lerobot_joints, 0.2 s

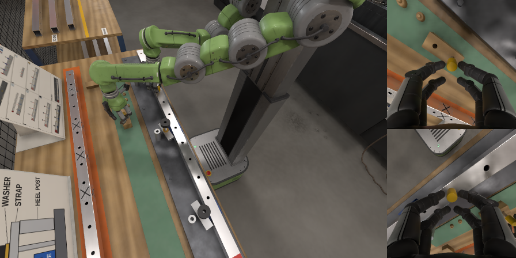R joints -1 -39 67 75 46 -126 -10, 404 -189 84, 4 2 -100, 57 82 4, 24, tips 18 -19 146, 18 21 147, -18 11 147, -18 -10 147. L joints -28 56 -7 34 149 100 122, 603 -79 60, 0 0 -100, -58 82 0, 23, tips 19 19 147, 18 -20 146, -18 -20 147, -18 20 147. Torso joints 842. Base. Camera 560 503 752, -29 -48 -83, -91 41 8
{"right_j1.pos": -0.7, "right_j2.pos": -38.6, "right_j3.pos": 66.9, "right_j4.pos": 75.1, "right_j5.pos": 45.9, "right_j6.pos": -126.1, "right_j7.pos": -9.6, "right_grip.pos": 19, "right_thumb_x.pos": 18.2, "right_thumb_y.pos": -19.3, "right_thumb_z.pos": 146.3, "right_index_x.pos": 18.4, "right_index_y.pos": 20.7, "right_index_z.pos": 146.6, "right_middle_x.pos": -18.4, "right_middle_y.pos": 11.4, "right_middle_z.pos": 146.6, "right_ring_x.pos": -18.4, "right_ring_y.pos": -9.5, "right_ring_z.pos": 146.8, "left_j1.pos": -27.9, "left_j2.pos": 56.2, "left_j3.pos": -7.1, "left_j4.pos": 33.8, "left_j5.pos": 149.4, "left_j6.pos": 99.6, "left_j7.pos": 122.5, "left_grip.pos": 18, "left_thumb_x.pos": 18.5, "left_thumb_y.pos": 19.3, "left_thumb_z.pos": 146.7, "left_index_x.pos": 18.4, "left_index_y.pos": -19.8, "left_index_z.pos": 146.5, "left_middle_x.pos": -18.4, "left_middle_y.pos": -19.7, "left_middle_z.pos": 146.8, "left_ring_x.pos": -18.4, "left_ring_y.pos": 19.7, "left_ring_z.pos": 146.8, "t1.pos": 841.7, "forward.pos": 0.0, "left.pos": 0.0, "turn_left.pos": 0.0}

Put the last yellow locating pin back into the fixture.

{"right_j1.pos": -0.7, "right_j2.pos": -38.6, "right_j3.pos": 66.9, "right_j4.pos": 75.2, "right_j5.pos": 45.9, "right_j6.pos": -126.1, "right_j7.pos": -9.6, "right_grip.pos": 24, "right_thumb_x.pos": 18.2, "right_thumb_y.pos": -22.3, "right_thumb_z.pos": 146.3, "right_index_x.pos": 18.4, "right_index_y.pos": 23.7, "right_index_z.pos": 146.5, "right_middle_x.pos": -18.4, "right_middle_y.pos": 21.4, "right_middle_z.pos": 146.6, "right_ring_x.pos": -18.4, "right_ring_y.pos": -22.2, "right_ring_z.pos": 146.6, "left_j1.pos": -27.9, "left_j2.pos": 56.6, "left_j3.pos": -7.4, "left_j4.pos": 33.2, "left_j5.pos": 149.8, "left_j6.pos": 98.7, "left_j7.pos": 122.8, "left_grip.pos": 11, "left_thumb_x.pos": 18.5, "left_thumb_y.pos": 14.3, "left_thumb_z.pos": 146.7, "left_index_x.pos": 18.4, "left_index_y.pos": -14.8, "left_index_z.pos": 146.5, "left_middle_x.pos": -18.4, "left_middle_y.pos": -14.7, "left_middle_z.pos": 146.8, "left_ring_x.pos": -18.4, "left_ring_y.pos": 14.7, "left_ring_z.pos": 146.8, "t1.pos": 841.7, "forward.pos": -0.2, "left.pos": 0.0, "turn_left.pos": 0.0}
